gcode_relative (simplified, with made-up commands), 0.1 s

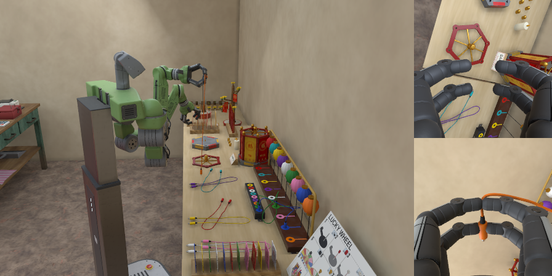R 478 -15 660, 71 -70 0, -27 -28 -92, 0, tips 19 -7 130, 18 6 131, -18 10 128, -18 -11 128. L 597 358 298, 49 16 -86, 87 -11 48, 28, tips 18 22 131, 18 -22 131, -18 -22 131, -18 22 131. Base. Camera -511 -1654 1019, 48 80 -34, 86 -52 0

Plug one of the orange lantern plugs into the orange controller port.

T2 G91 G1 X0.0 Y0.0 Z0.0 A0.0 B0.0 C0.0 S28.5
